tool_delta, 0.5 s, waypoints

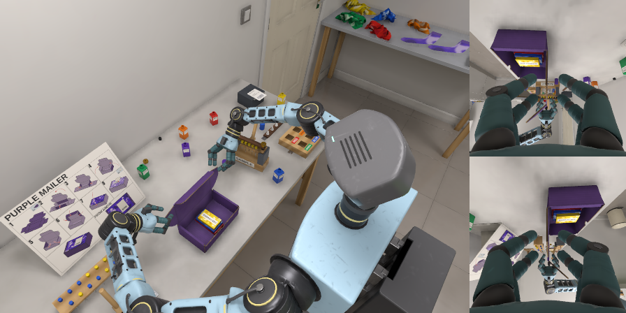R -50 938 774, -41 71 -57, 79 -3 -61, 30, tips 19 -23 131, 19 23 131, -19 23 131, -19 -24 131. L -233 938 534, 44 71 55, -80 3 60, 32, tips 19 24 131, 19 -24 131, -19 -24 131, -19 24 131. Base. Camera 1117, 2 75 66, 100 -2 0

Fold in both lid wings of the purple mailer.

R500498526500500499498t500503501i500498500m500497501r500503501 L500499526500500500491t500496500i500506499m500505500r500494499 B500500500
